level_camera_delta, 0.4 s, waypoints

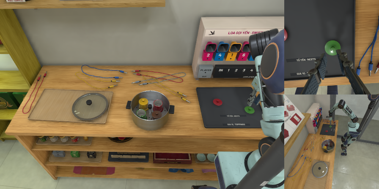R 617 914 776, 0 100 0, 99 0 16, 30. Base. Camera 1006, -2 73 68, 100 3 0

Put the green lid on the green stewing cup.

R504500500501499501500 B500500500
